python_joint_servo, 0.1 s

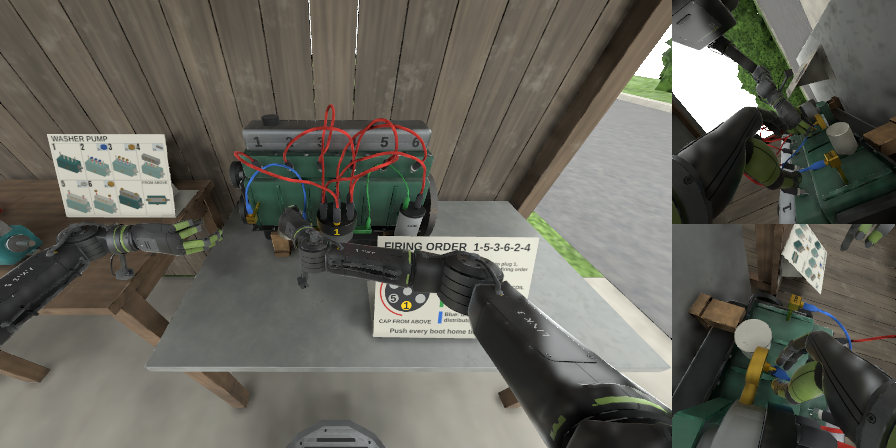R joints 68 6 -88 82 -8 -53 14, 626 103 236, 90 -24 -38, 30 95 12, 21, tips 15 29 124, 24 65 125, 7 65 125, -10 40 66, -22 39 59. L joints 38 67 -39 76 -26 72 6, 527 329 289, 81 -56 -18, 57 82 -1, 68, tips 15 -5 124, 24 -88 125, 7 -88 125, -10 -40 66, -22 -39 59. Torso joints 400. Base. Head 0 41. Camera 107 3 677, 75 0 -66, 0 -100 0
right.servo_j([1.179, 0.106, -1.536, 1.425, -0.148, -0.929, 0.247])
right.gripper.move(0.021)
right.move_thumb(0.015, 0.029, 0.124)
right.move_index(0.024, 0.065, 0.125)
right.move_middle(0.007, 0.065, 0.125)
right.move_ring(-0.010, 0.040, 0.066)
right.move_little(-0.022, 0.039, 0.059)
left.servo_j([0.671, 1.163, -0.679, 1.318, -0.447, 1.248, 0.111])
left.gripper.move(0.068)
left.move_thumb(0.015, -0.005, 0.124)
left.move_index(0.024, -0.088, 0.125)
left.move_middle(0.007, -0.088, 0.125)
left.move_ring(-0.010, -0.040, 0.066)
left.move_little(-0.022, -0.039, 0.059)
torso.move(0.400)
base.move(0.000, 0.000, 0.000)
head.move(0.000, 0.720)

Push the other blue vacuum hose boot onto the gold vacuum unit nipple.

right.servo_j([1.171, 0.094, -1.578, 1.425, -0.251, -0.960, 0.229])
right.move_thumb(0.015, 0.028, 0.124)
right.move_ring(-0.010, 0.041, 0.066)
right.move_little(-0.021, 0.039, 0.059)
left.move_index(0.024, -0.088, 0.126)
left.move_little(-0.021, -0.039, 0.059)
